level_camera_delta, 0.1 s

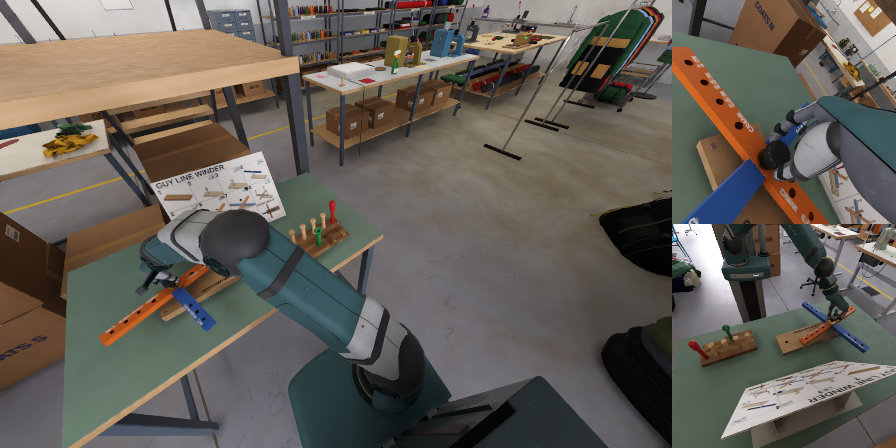R -538 646 358, 0 100 0, -92 0 39, 11, tips 1 27 125, 29 62 125, 7 45 69. Base. Head -25 47. Camera 753, 0 73 69, 100 0 0

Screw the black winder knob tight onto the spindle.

R500500500500500500489t513508498i492493497m500500499 E501500
